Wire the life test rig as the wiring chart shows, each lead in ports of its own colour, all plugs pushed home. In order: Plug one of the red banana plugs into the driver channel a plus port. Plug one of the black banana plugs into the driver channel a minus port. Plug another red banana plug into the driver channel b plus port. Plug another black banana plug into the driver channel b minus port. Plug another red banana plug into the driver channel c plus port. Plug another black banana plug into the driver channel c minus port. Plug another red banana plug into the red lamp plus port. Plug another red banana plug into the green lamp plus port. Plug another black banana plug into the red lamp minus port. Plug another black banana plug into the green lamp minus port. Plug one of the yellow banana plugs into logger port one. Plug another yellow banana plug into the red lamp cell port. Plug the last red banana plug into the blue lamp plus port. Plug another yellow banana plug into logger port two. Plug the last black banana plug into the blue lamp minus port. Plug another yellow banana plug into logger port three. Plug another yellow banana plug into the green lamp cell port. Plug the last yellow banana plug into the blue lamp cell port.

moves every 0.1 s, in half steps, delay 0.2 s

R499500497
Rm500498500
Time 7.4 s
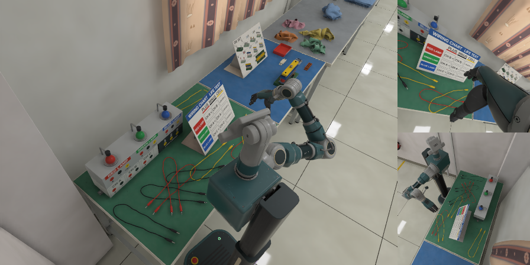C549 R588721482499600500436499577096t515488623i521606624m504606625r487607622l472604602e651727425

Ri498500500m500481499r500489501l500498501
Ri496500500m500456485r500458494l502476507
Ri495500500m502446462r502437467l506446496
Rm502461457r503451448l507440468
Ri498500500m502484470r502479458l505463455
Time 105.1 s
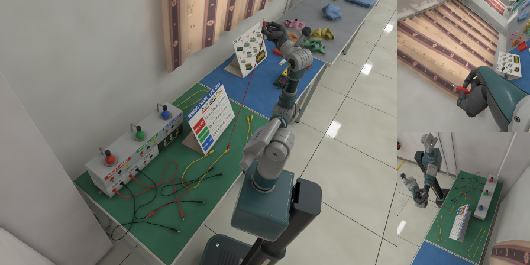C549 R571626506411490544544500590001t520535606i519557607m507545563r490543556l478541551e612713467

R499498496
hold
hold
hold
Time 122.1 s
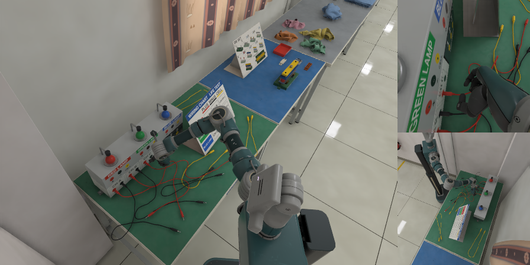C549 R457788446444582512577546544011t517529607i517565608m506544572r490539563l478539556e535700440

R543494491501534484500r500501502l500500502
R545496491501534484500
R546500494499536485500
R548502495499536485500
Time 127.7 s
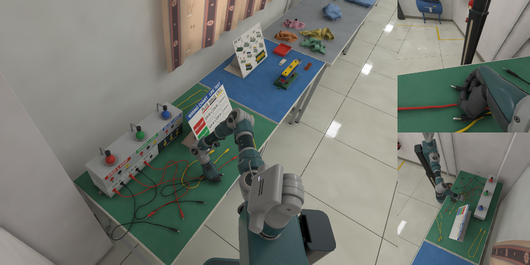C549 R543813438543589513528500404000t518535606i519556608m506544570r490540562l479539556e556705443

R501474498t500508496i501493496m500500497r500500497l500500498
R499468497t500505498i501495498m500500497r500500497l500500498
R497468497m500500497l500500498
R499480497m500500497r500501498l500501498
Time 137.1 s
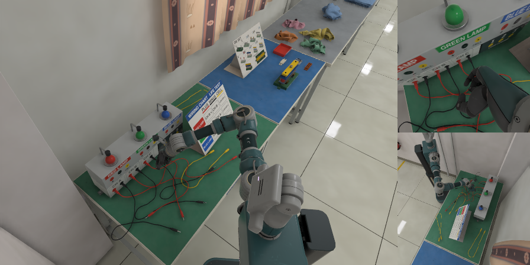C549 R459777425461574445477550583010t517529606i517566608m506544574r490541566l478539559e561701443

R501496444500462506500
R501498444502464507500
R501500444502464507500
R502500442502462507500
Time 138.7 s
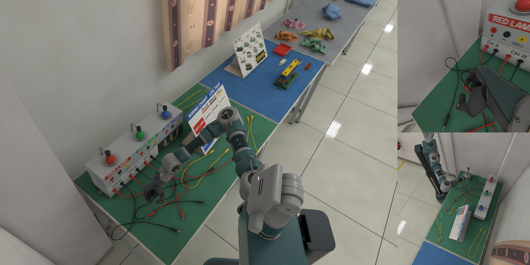C549 R461782378513577438408532521010t517529606i517566608m506544574r490541566l478539559e542704442

R506518443504474514500
R506512456503480511500
R504506476
R503502490501496503500
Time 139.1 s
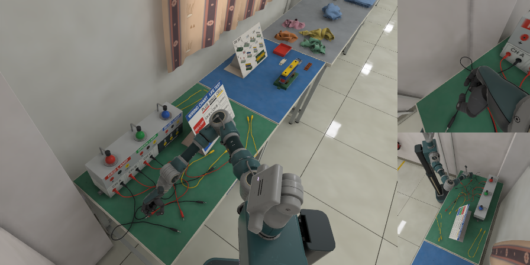C549 R462787366518581444403523502010t517529606i517566608m506544574r490541566l478539559e534707440

hold
hold
B500499500
B497495500
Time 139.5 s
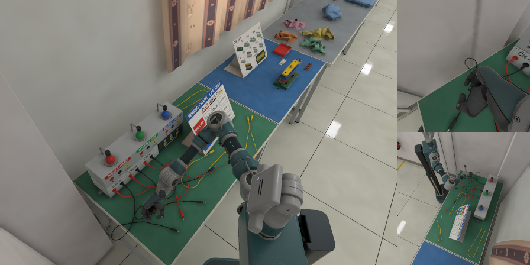C549 R462787364519582445402521498010t517529606i517566608m506544574r490541566l478539559e534707440

B491487500
B483477500
B477468501
B472461501
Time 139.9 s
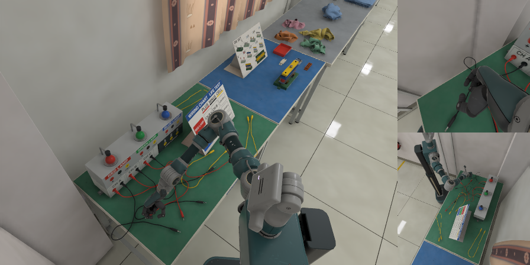C549 R465787368519582446402522498010t517529606i517566608m506544574r490541566l478539559e538707444

B469456501
B467453500
B467452501
B468453501
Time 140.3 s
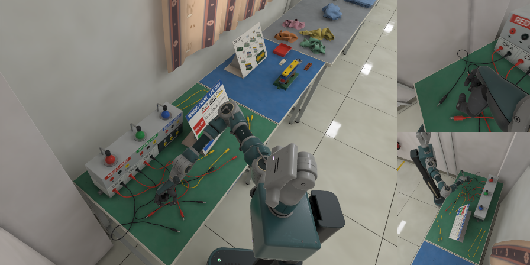C549 R481787388519582445402521498010t517529606i517566608m506544574r490541566l478539559e551707461

B470457501
B474463500
B479471500
B486479500
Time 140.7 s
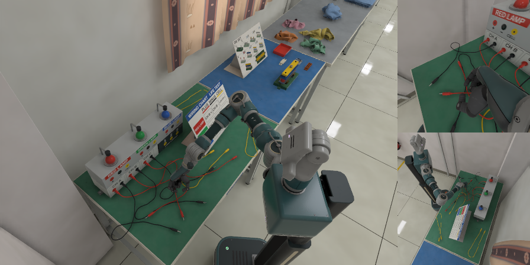C549 R492787403519581445402521498010t517529606i517566608m506544574r490541566l478539559e564707478

B492489501
hold
hold
hold
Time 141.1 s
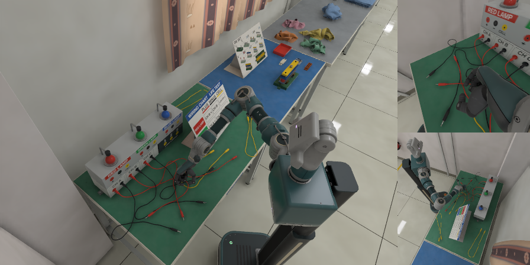C549 R497787408519582445402521498010t517529606i517566608m506544574r490541566l478539559e568707483

hold
hold
hold
hold
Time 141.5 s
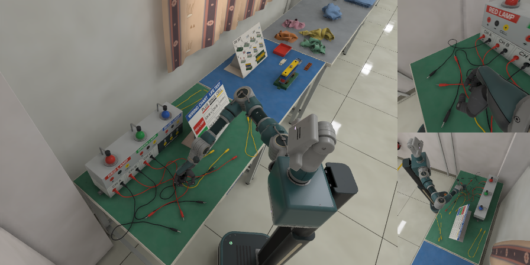C549 R496787408519582445402521498010t517529606i517566608m506544574r490541566l478539559e568707483

hold
R503504484501494504500
R504510470504488508500
R505520453505482512500
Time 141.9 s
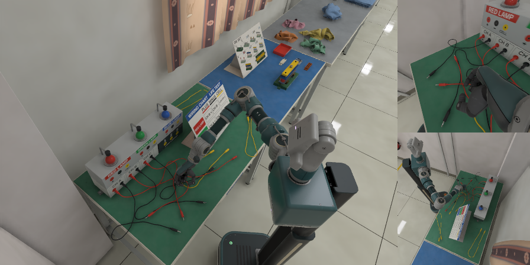C549 R497788406519582446402520495010t517529606i517566608m506544574r490541566l478539559e567707483

R503526444505478516500
R503532440506478519500
R503536438506478521500
R503538444505482518500
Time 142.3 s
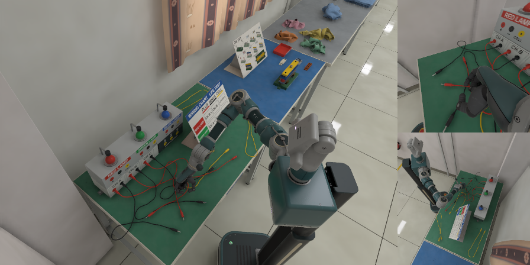C549 R497794396517586453402509481010t517529606i517566608m506544574r490541566l478539559e561712480

R502536454503486516500
R499530470503490511500
R500524481502492507500
R501514490
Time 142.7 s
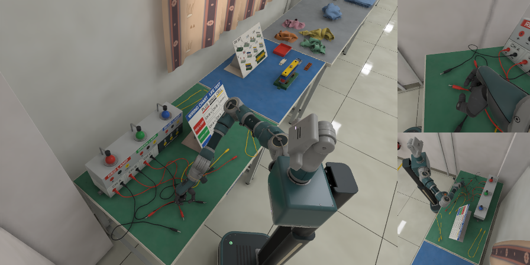C549 R496801388514589456404501472010t517529606i517566608m506544574r490541566l478539559e556720476

hold
hold
hold
R494506492
R488512486500498500500
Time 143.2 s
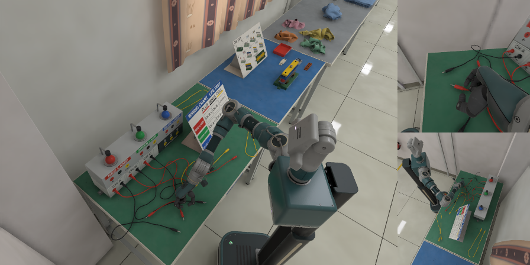C549 R496803387513589457405500470010t517529606i517566608m506544574r490541566l478539559e555722475

R483520482500496500500
R483524482500496500500
R487528483500496500500
R492532487
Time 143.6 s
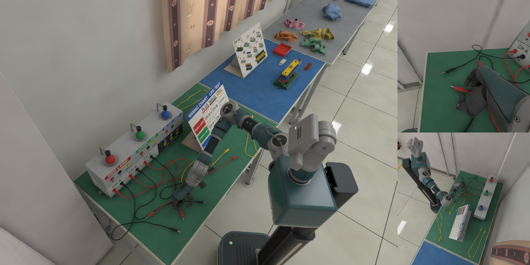C549 R493807384514589457405500468010t517529606i517566608m506544574r490541566l478539559e550724472

R496528492
R499524496500500500500
R501516498
R501512498
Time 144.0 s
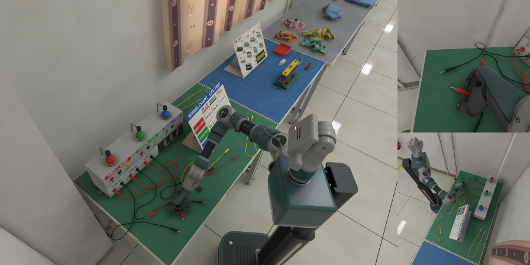C549 R491812383515589457406500467010t517529606i517566608m506544574r490541566l478539559e548727469

R501506498
hold
hold
Rt500502500i501497500
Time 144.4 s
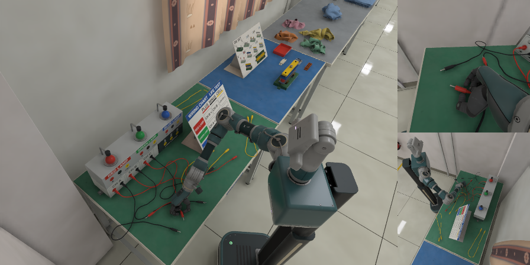C549 R491814383515589457406500467010t518529606i517565608m506544574r490541566l478539559e548728469

Rt500505500i501495500
hold
Ri500495500
Ri500495500
Rt499501500i500495500
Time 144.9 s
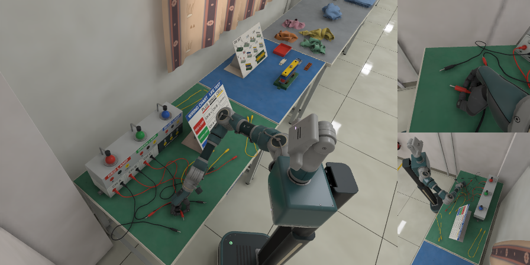C549 R491814383515589457406500467003t518534606i518560608m506544574r490541566l478539559e548728469

Rt499498500i500499500
Rt500502498i501497498m500500499r500500499l501500499
Rt501507496i502494496m500500497r500500497l501500497
Rt501510496i502491495
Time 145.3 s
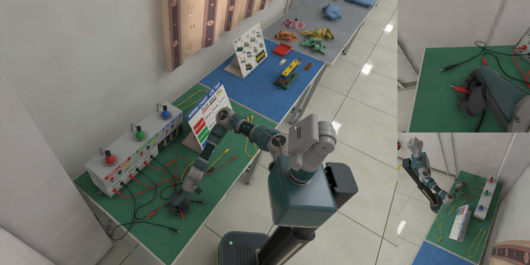C549 R491814383515589457406500467002t518533606i519557608m506544574r490541566l479539559e548728469

Rt501507497i501494496m500500497r500500497l501500497
R503494497t500505499i500495499m500500497r500500497
R503488497t500503499i500496499m500500497l500500498
R501480498m500500497r500500497l500500498
